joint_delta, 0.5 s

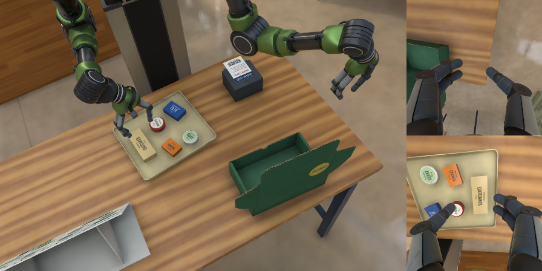R joints 2 -36 139 42 -102 80, 249 -152 142, 16 5 -99, 24 -97 -1, 69, tips 0 -44 146, 12 43 147, -12 42 147. L joints 34 13 107 -26 -102 -130, 439 492 202, 1 -17 -99, -7 98 -17, 42, tips 0 31 146, 12 -29 147, -12 -29 147. Torso joints 690. Base. Camera 1001 -91 1141, -53 10 -84, 35 93 -10

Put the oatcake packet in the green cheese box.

R504501499501497496501t500500500i500500500m500500500 L499499503499498501499i500501500m500500500 B494482486
